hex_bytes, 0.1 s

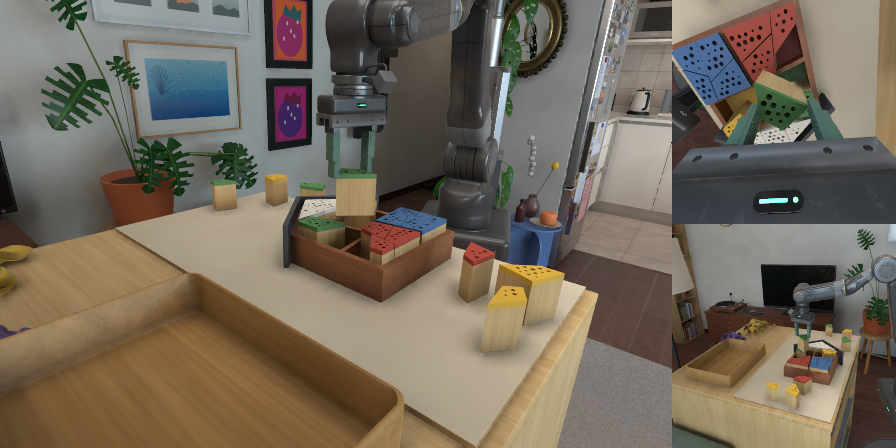R 28 157 705, 0 100 0, -81 0 -58, 59. Base. Camera 354, 1 35 94, 100 -2 0

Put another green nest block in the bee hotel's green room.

73E82482C8047F29BB8E4800800800
